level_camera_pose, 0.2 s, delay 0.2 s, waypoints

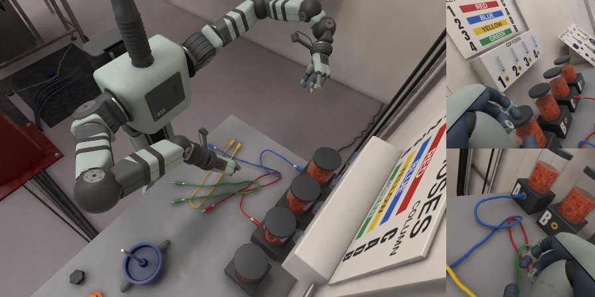R -3 782 442, 6 93 37, 95 6 -32, 14, tips 14 21 91, 14 58 91, 6 37 62, -8 33 56. L 252 577 602, -37 85 -38, -20 33 92, 14, tips 14 -21 90, 14 -58 92, 6 -36 63, -8 -34 55. Base. Camera 861, -2 83 55, 100 3 0
R499696360506593537595506468014t500500500i500500500m500500500r500500500 L563644401463585462480533592014t500500500i500500500m500500500r500500500 B500500500

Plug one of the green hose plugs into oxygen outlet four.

R484698355490592537596500527014 Li500500499m500499498
